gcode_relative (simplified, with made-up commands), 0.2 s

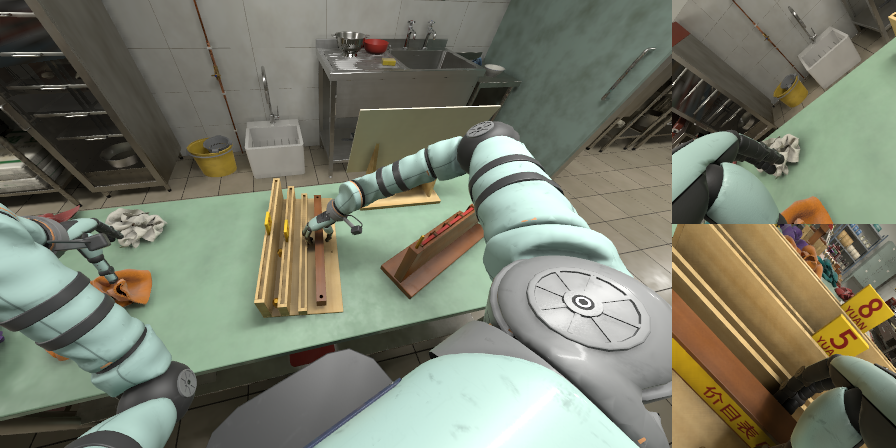R 481 -209 36, 1 0 -100, 41 91 0, 37, tips 13 14 104, 20 64 105, 6 64 105. L 484 199 238, 0 0 -100, -100 0 0, 81, tips 13 10 103, 18 -89 104, 3 -90 105. Base. Head -29 46. Camera 108 -40 605, 55 -33 -77, -48 -88 4

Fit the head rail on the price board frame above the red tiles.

T1 G91 G1 X-0.5 Y0.2 Z-1.0 A0.5 B-0.2 C0.5 S27.2
T1 M100 (thumb) 0.0 2.0 0.0
T1 M100 (index) 0.0 -2.0 0.0
T1 M100 (middle) 0.0 -2.0 0.0
